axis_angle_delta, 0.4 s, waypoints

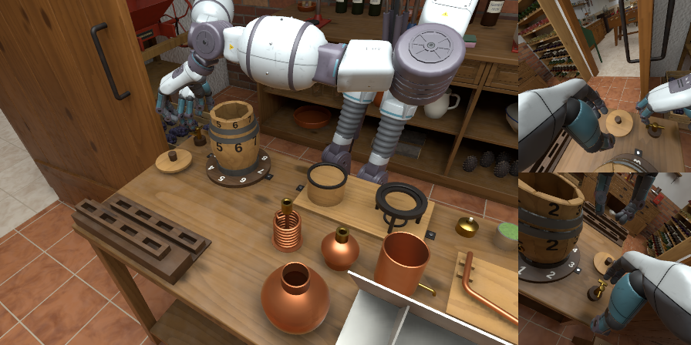R 574 -286 97, -8 -4 -100, 94 32 -9, 91, tips 21 2 153, 30 114 154, 6 114 154. L 675 -155 205, -12 -19 -97, -85 52 0, 47, tips 21 -24 153, 30 -91 154, 6 -91 154. Base. Camera 996 644 654, -44 -63 -64, -79 61 -6

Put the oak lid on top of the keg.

right position: -0.1 0.1 0.0; rotation: 0.54 0.56 -0.63 0.4; gripper: 9.2; thumb: 0.0 0.0 0.0; index: 0.0 0.0 0.0; middle: 0.0 0.0 0.0
left position: 4.5 -6.3 -11.4; rotation: 0.29 -0.30 -0.91 27.7; gripper: 4.4; thumb: 0.0 -0.1 0.0; index: 0.0 0.1 0.0; middle: 0.0 0.0 0.0
base: 0.0 0.0 0.0
